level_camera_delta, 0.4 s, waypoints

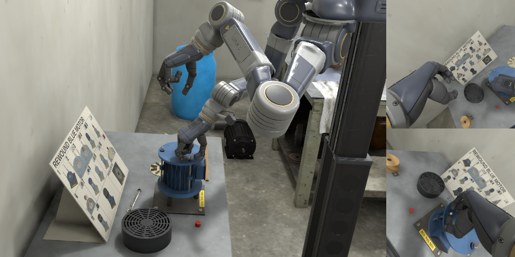R 30 708 1258, 1 100 0, -92 1 -39, 9, tips 17 30 107, 18 64 108, 7 44 74, -10 40 66, -21 39 59. L -19 426 1144, -2 100 -1, 98 2 -19, 26, tips 15 -27 124, 24 -67 125, 7 -67 125, -10 -40 66, -21 -39 59. Base. Camera 898, 2 43 90, 100 -5 0

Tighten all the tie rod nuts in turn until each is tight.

R498500500500431500499t500501500i500500500m500500500r500500500l501500500 L500500500500500500501i500500499m500500500r500500500l500500500 B500500500
